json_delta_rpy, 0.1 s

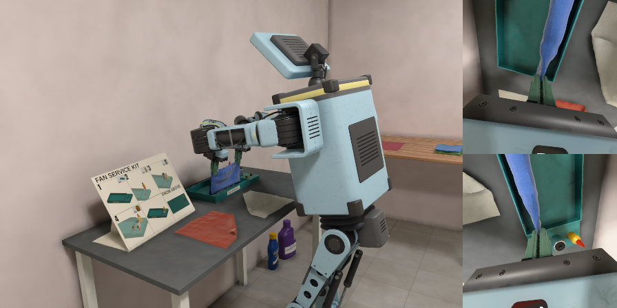R 571 -141 138, 18 1 -98, 98 11 18, 3. L 551 64 134, 17 3 -98, -98 -9 -17, 2. Base. Camera -615 1290 635, 63 -74 -24, -77 -64 -4

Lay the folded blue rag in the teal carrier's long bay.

{"right": {"position": {"x": 10.3, "y": 1.3, "z": -11.8}, "rotation": {"roll": 0.3, "pitch": -1.7, "yaw": -0.1}, "grip": 0.05}, "left": {"position": {"x": 10.9, "y": 1.9, "z": -11.9}, "rotation": {"roll": 0.0, "pitch": -1.5, "yaw": 0.0}, "grip": 0.00}}
